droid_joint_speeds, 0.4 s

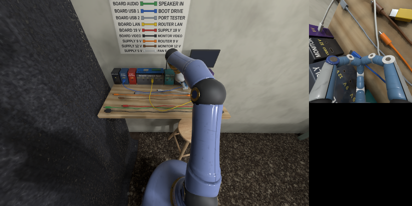R joints 6 32 21 66 -44 84 -87, 617 -75 30, 13 -53 -84, -19 82 -54, 1, tips 0 -6 130, 9 4 132, -8 5 132. Torso joints 262. Base. Head 0 44. Camera 22 151 440, 72 0 -69, 0 -100 0

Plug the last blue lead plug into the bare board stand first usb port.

[0.00, -0.03, 0.01, 0.02, 0.01, 0.00, -0.01, 1.00, 0.000, 0.000, 0.000, -0.002, 0.000, -0.001, 0.000, -0.002, -0.001, 0.000, 0.000, 0.000, 0.000, 0.00, 0.00]
